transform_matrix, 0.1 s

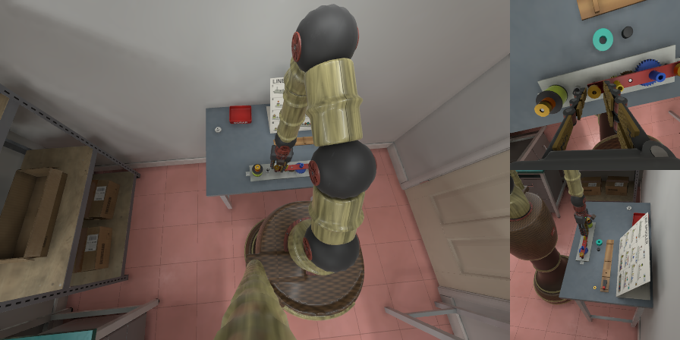R 412 59 76, 0 0 -100, -16 -99 0, 35. Camera 34 190 1023, 36 -2 -93, -4 -100 0
matrix: 0.986 -0.164 0.001 0.412 -0.164 -0.986 0.005 0.059 0.000 -0.005 -1.000 0.076; gripper: 0.035

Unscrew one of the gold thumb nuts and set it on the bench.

matrix: 0.931 -0.366 0.008 0.412 -0.366 -0.931 0.002 0.060 0.007 -0.005 -1.000 0.076
